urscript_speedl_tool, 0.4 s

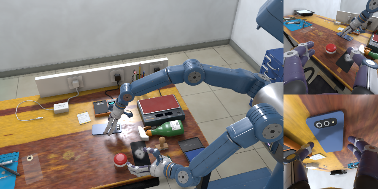R -183 1031 986, -45 89 -5, -1 -6 -100, 89, tips 0 -54 146, 12 52 147, -12 53 147. L -23 910 685, -75 31 58, 61 0 79, 86, tips 0 52 146, 12 -51 147, -12 -51 147. Camera 1061, -1 64 77, 100 1 0

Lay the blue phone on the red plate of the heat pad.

speedl(in_tool([0.012, -0.001, 0.024, -0.02, 0.01, -0.01]), a=5) # right
rq_move(74) # right
set_thumb([0.000, 0.000, 0.000]) # right
set_index([0.000, 0.000, 0.000]) # right
set_middle([0.000, 0.000, 0.000]) # right
speedl(in_tool([0.000, 0.000, 0.000, 0.00, 0.00, 0.00]), a=5) # left
rq_move(81) # left
set_thumb([0.000, 0.000, 0.000]) # left
set_index([0.000, 0.000, 0.000]) # left
set_middle([0.000, 0.000, 0.000]) # left
